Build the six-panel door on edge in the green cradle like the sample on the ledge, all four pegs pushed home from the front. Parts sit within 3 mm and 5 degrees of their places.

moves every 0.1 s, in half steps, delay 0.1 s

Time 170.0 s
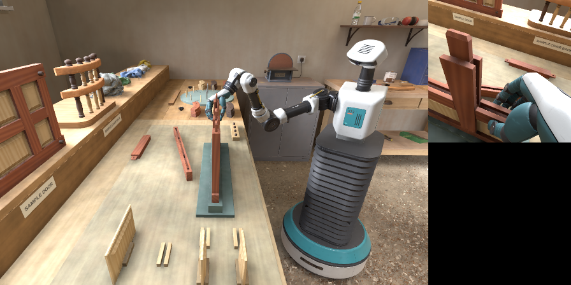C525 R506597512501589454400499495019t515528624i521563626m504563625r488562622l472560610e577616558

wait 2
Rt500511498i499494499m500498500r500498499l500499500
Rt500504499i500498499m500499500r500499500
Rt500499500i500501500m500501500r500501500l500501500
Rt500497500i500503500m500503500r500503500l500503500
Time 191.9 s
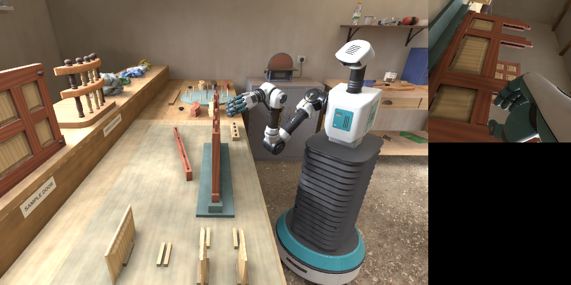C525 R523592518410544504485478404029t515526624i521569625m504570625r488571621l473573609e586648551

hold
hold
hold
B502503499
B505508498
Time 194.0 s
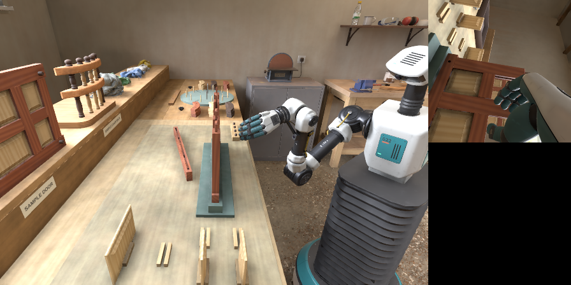C525 R533592447411544513475478406032t515523624i521570625m504571625r488571621l473573609e600648474

B541563487
B540561488
B540560488
B538557489
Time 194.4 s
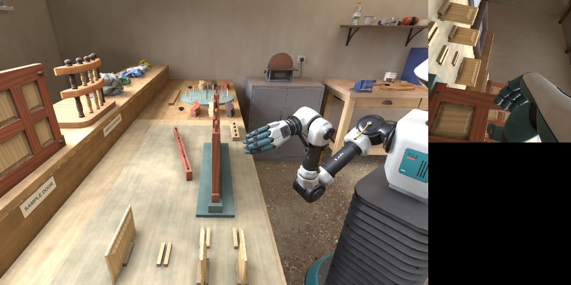C525 R535592426412544516472478406032t515523624i521570625m504571625r488571621l473573609e602648453

B536556489
B534553490
B532549490
B529544491
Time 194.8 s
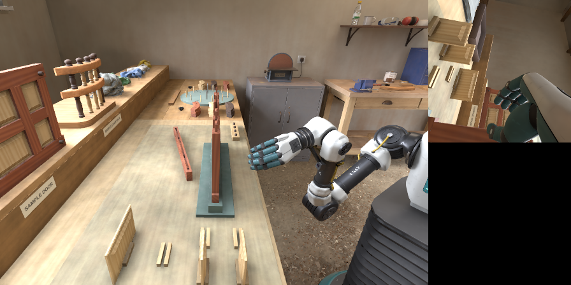C525 R537592401412544519469478407032t515523624i521570625m504571625r488571621l473573609e604648423

B526540492
B523536493
B520531494
B516525495
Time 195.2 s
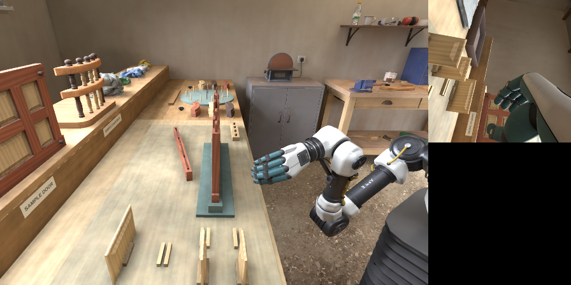C525 R537592387413544521467478408032t515523624i521570625m504571625r488571621l473573609e605648410

B513520496
R502496502 B509514497
B506509498
hold
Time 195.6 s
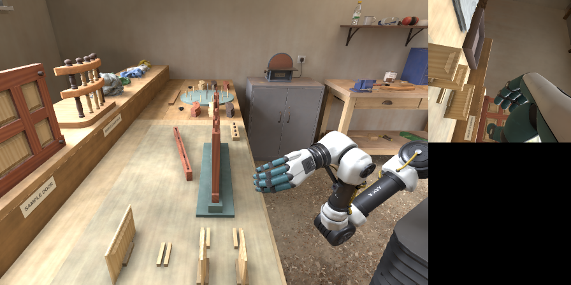C525 R537592380413544522466478408032t515523624i521570625m504571625r488571621l473573609e605648400

hold
hold
hold
hold
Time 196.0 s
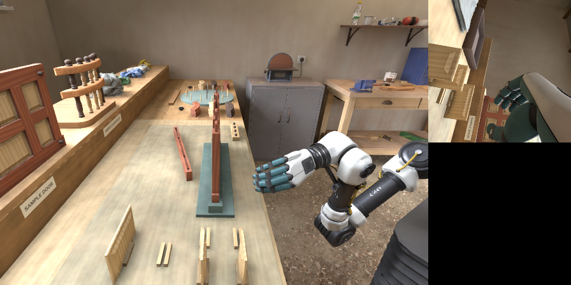C525 R537592380413544522466478409032t515523624i521570625m504571625r488571621l473573609e605648400

hold
hold
hold
R499502494493504493500
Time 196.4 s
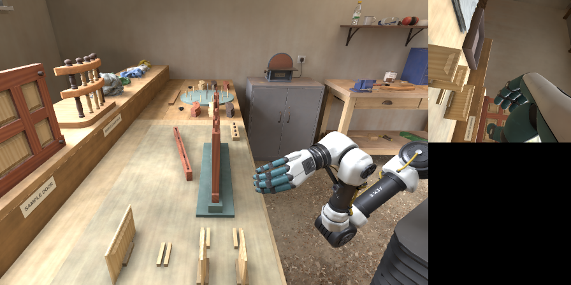C525 R537592380413544522466478408032t515523624i521570625m504571625r488571621l473573609e605648399

R494506489486510486500
R491510481481514481500
R489512479479516479500
R489514479476518477500
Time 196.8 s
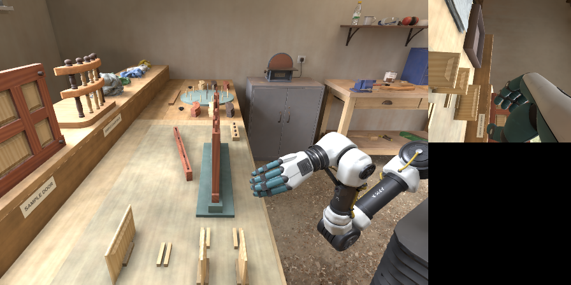C525 R535595377420555523457473414032t515523624i521570625m504571625r488571621l473573609e606647395

R489514481476518475500
R489512479478520475500
R489512477478520477500
R490512475480520477500
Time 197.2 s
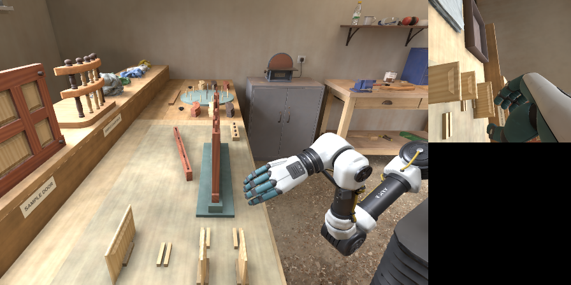C525 R532600373436574522439469427032t515523624i521570625m504571625r488571621l473573609e605642386

R491512477480522477500
R491510477481522479500
R493512477481524479500
R492510475481524479500
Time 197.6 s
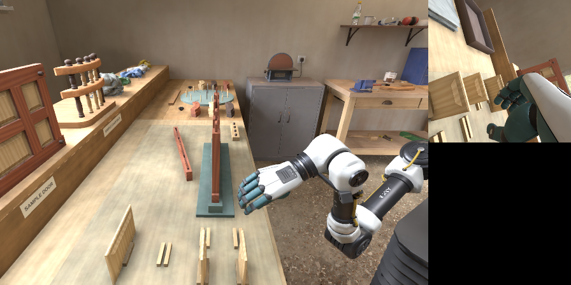C525 R531603368451585520425470440032t515523624i521570625m504571625r488571621l473573609e605638382

R490510475482524476500
R490510475483524478500
R490508473483526478500
R492508473483526478500
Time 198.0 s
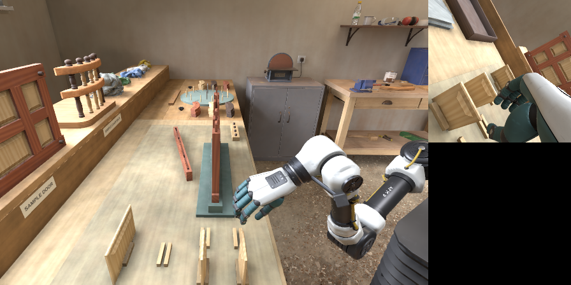C525 R529606363469594515412477459032t515523624i521570625m504571625r488571621l473573609e604633377

R492508473485528480500
R492508473485528480500
R492508473485528480500
R490506473485528482500
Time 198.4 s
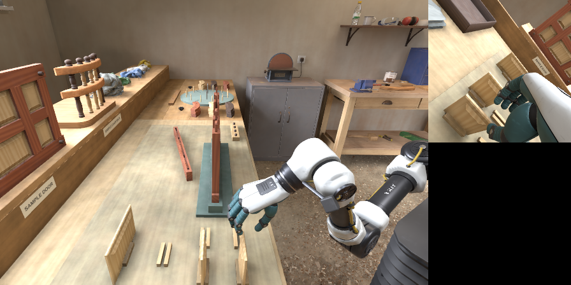C525 R527609357486599509403488479032t515523624i521570625m504571625r488571621l473573609e603627373

R492506473485526484500
R494504477488522486500
R498502484492516489500
R499500492
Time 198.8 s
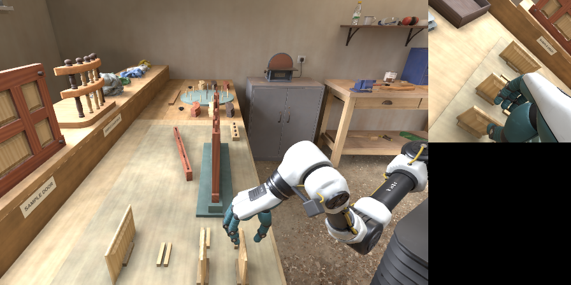C525 R526611352499600501400499497032t515523624i521570625m504571625r488571621l473573609e601621371

R501496496
hold
hold
R504498499500500500500
R504508499
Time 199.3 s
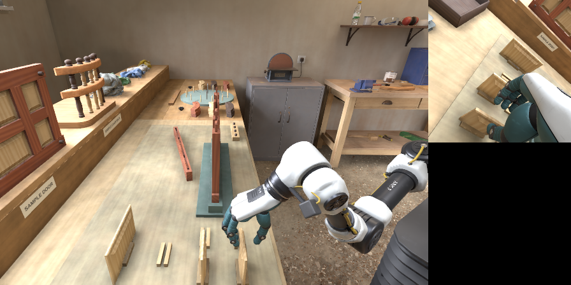C525 R525611351500600500400500499032t515523624i521570625m504571625r488571621l473573609e601619371

R502528498498500500500
R502546498
R502554500
R504550499t501502500i500498500r500497500l500496500
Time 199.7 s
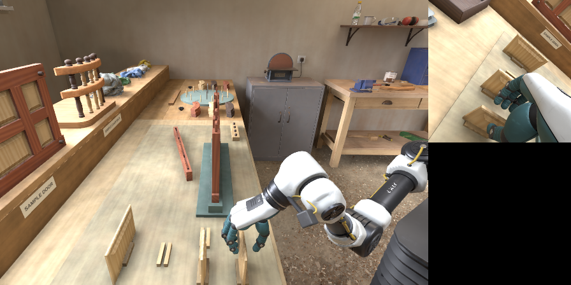C525 R525620351500600499400500499032t515523624i521570625m504571625r488571621l473573609e603626372

R504542499t501510498i500495499m500498499
R504526499t501503500i500498500m500499500
R502512500t501510498i500495499m500497500
Rt500499500i500499500m500500501
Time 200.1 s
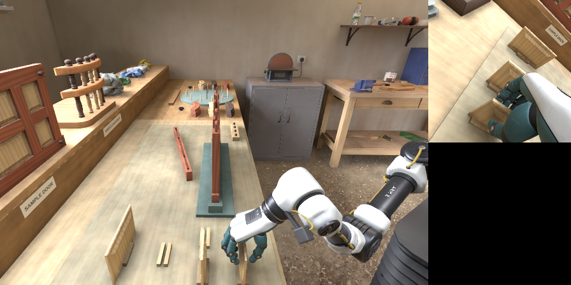C525 R525627351500600499400500499024t516529624i521567625m504569625r488568621l473570609e605631373

Rt500508498i500495499m500498499
Rt499499501i500497500m500495500r500496500l500495500
hold
Rt499499502i500498501l500495500
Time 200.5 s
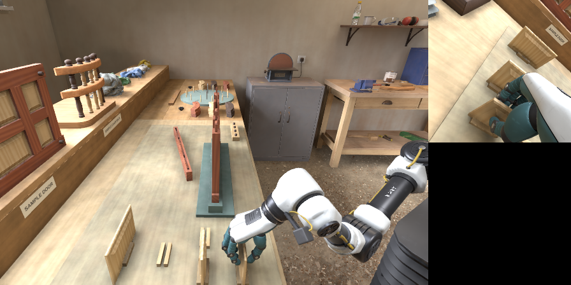C525 R525627351500600499400500499017t515532623i521563625m504565625r488565621l473566609e605631373

R504496499t500501501i500498501m500496500r500496500l500495500
Rt500503500i500497500m500495500r500496500l500495500
Rt500504500i500495500l500495500
Rt500501500i500494500m500495500r500496500l500495500
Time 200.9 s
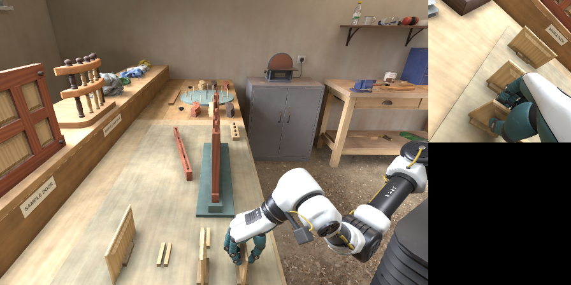C525 R525627351500600499400500499014t515532625i521560625m504561625r488561621l473560609e605631373

Rt500505498i500498499m500499499r500495500l500497500
Rt501515495i499495497m500498498
Rt503524491i499492496m500497498r500498499
R502494500500498500500t503524491i499490496m500496498r500497499
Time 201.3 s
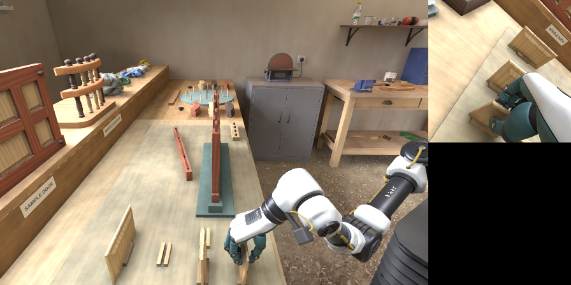C525 R525627351500600500400500499011t515533624i521559625m504560625r488559622l473558609e605631373

R504490499500492500500t503522492m501495498r500496498l500499500
R504482499500490500500
R504472499
R502462500500498502500i500489496
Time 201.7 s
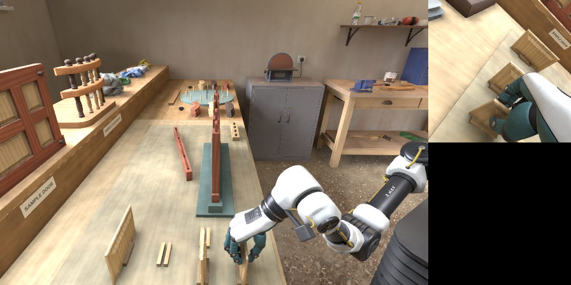C525 R525625351501600500400501494010t515534624i520560625m504560625r487559621l473557609e604630374

R502458500
R502462500
R504470499
R504480501t500520492i499488496
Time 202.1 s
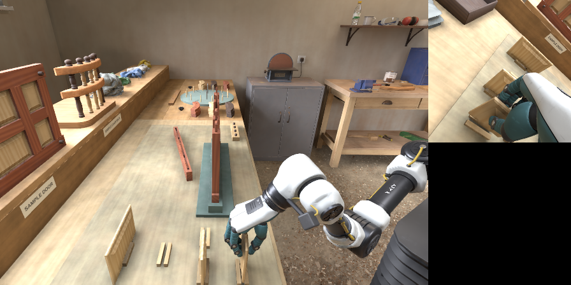C525 R525618351500600500400500493010t516535624i521560625m505560625r487558621l473557609e603626373

R504488499
R502494500
hold
hold
hold
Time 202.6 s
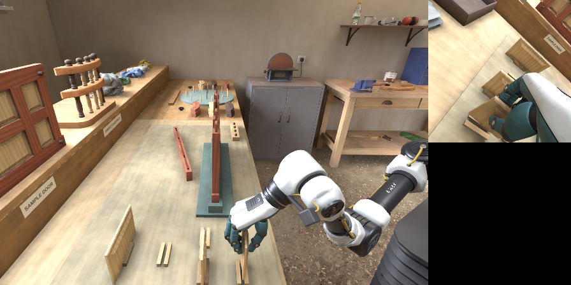C525 R525617351500600500400500493010t517535624i521561625m505560625r487558621l473557609e602624372

Rt499519493i500487495
hold
R504496501
hold
hold
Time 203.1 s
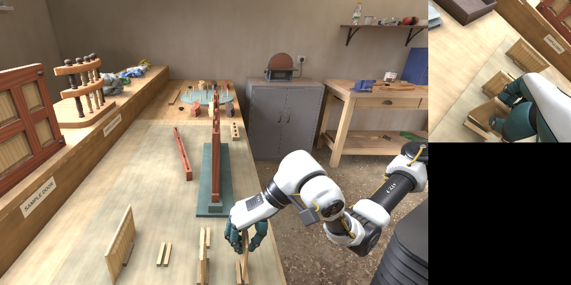C525 R525617351500600500400500493010t516535624i522560625m505560625r487558621l473557609e602624372

hold
R504492499
R504482499e499484504
R504468501e503468506
R504452501e505452507
R504448501e505446507
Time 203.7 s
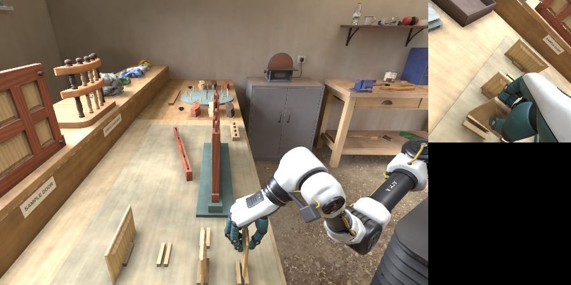C525 R525612351500600500400500493010t516535624i522560625m505560625r487558621l473557609e602619373

R504442499e505440505
R502448500t498519493r501497499e505444507
R502454498e507448507
R504460499e507454507
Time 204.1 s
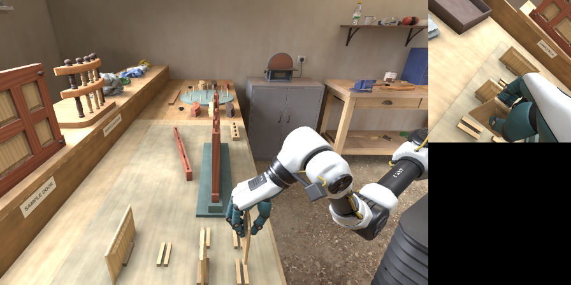C525 R526603352500600500400500493010t516535624i522560625m505560625r487558621l473557609e603609373

R504456499e507452507
R504458499e507454507
R502458500e507454507
R502458500e505452507
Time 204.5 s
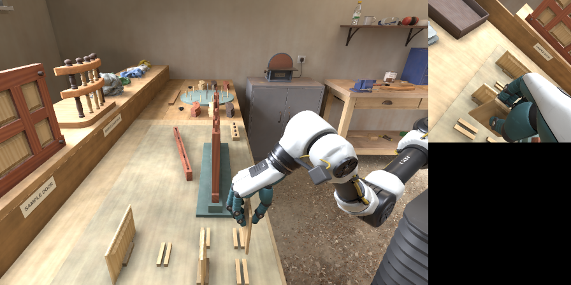C525 R526594352500600500400500493010t515535624i522560625m505560625r488558621l473557609e605599374

R502456498e505452507
R504456497e505452505
R504458499e505454505
R504458499e505454505
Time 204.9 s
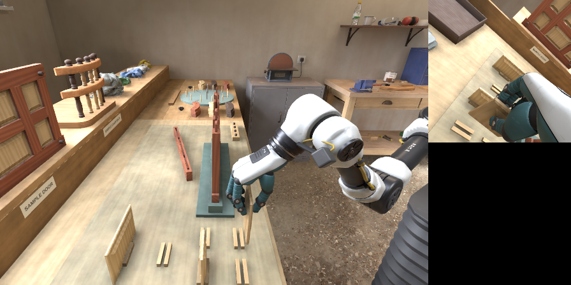C525 R525585351500600500400500493010t515535624i522560625m505560625r488558621l473557609e606587375

R502458500e505454505
R502460498e503454506
R502458500e503454506
R504458499e503454506
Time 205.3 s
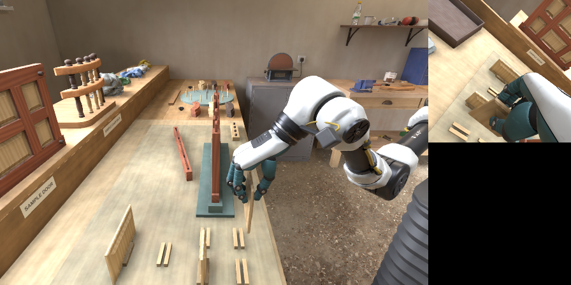C525 R525578351500600500400500493010t515535624i522560625m505560625r488558621l473557609e607580376

R504456499e503454506
R504462497e503456506
R504468497e505462505
R504482499
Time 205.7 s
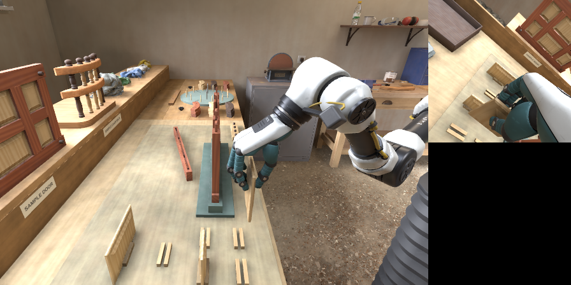C525 R525571351500600500400500494010t515535624i522560625m505560625r488558621l473557609e608571376

hold
R502500500
hold
hold
